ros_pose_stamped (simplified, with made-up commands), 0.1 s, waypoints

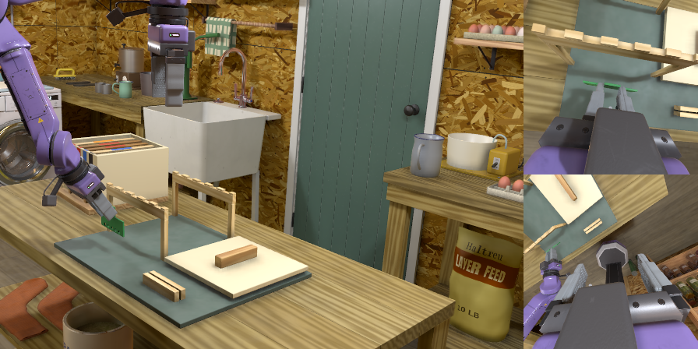R 583 -71 1302, 0 0 -100, 0 -100 0, 94. L 527 277 972, 55 20 -81, 35 -94 0, 26. Base. Camera 315 -1147 1464, 38 89 -26, 92 -38 5
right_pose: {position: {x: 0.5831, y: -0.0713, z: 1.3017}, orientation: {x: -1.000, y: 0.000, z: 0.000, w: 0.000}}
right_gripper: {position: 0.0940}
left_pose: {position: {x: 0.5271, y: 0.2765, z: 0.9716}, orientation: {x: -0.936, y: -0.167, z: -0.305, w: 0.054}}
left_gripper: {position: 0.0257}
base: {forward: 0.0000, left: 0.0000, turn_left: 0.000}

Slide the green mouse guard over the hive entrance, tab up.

right_pose: {position: {x: 0.5833, y: -0.0707, z: 1.3011}, orientation: {x: -1.000, y: 0.000, z: 0.000, w: 0.000}}
left_pose: {position: {x: 0.5058, y: 0.3729, z: 0.9713}, orientation: {x: -0.937, y: -0.179, z: -0.296, w: 0.057}}
left_gripper: {position: 0.0159}
base: {forward: -0.0001, left: 0.0000, turn_left: -0.001}
